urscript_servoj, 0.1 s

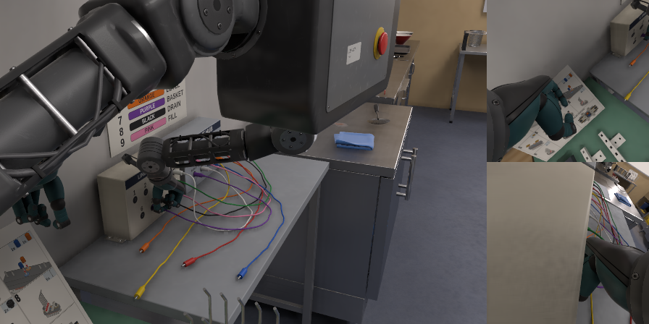R joints 17 8 -34 70 -11 -88 121, 508 -185 40, 12 18 -98, 5 -98 -18, 0, tips 16 39 105, 19 55 109, 6 45 62, -10 43 56. L joints -8 69 -23 142 33 -75 58, 333 258 266, -21 0 -98, -98 1 21, 8, tips 17 -30 107, 18 -64 108, 6 -44 74, -10 -40 66. Torso joints 630. Base. Camera -306 647 672, 50 -77 -39, -84 -55 0
servoj([0.2968, 0.1366, -0.5903, 1.2292, -0.1924, -1.5282, 2.1187]) # right
rq_move(255) # right
set_thumb([0.016, 0.039, 0.105]) # right
set_index([0.019, 0.055, 0.109]) # right
set_middle([0.006, 0.045, 0.062]) # right
set_ring([-0.010, 0.043, 0.056]) # right
servoj([-0.1335, 1.2101, -0.3944, 2.4729, 0.5774, -1.3010, 1.0077]) # left
rq_move(233) # left
set_thumb([0.017, -0.030, 0.107]) # left
set_index([0.018, -0.064, 0.108]) # left
set_middle([0.006, -0.044, 0.074]) # left
set_ring([-0.010, -0.040, 0.066]) # left
set_torso([0.630])
set_base([0.000, 0.000, 0.0000])

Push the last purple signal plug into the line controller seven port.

servoj([0.2781, 0.1468, -0.5894, 1.2522, -0.1934, -1.5301, 2.1172]) # right
set_thumb([0.019, 0.049, 0.099]) # right
set_index([0.021, 0.041, 0.100]) # right
set_middle([0.006, 0.044, 0.063]) # right
set_ring([-0.010, 0.042, 0.057]) # right
servoj([-0.1352, 1.2111, -0.3943, 2.4738, 0.5766, -1.3005, 1.0088]) # left
rq_move(232) # left
set_thumb([0.017, -0.029, 0.107]) # left
set_index([0.017, -0.064, 0.108]) # left
set_base([0.000, 0.000, -0.0003])
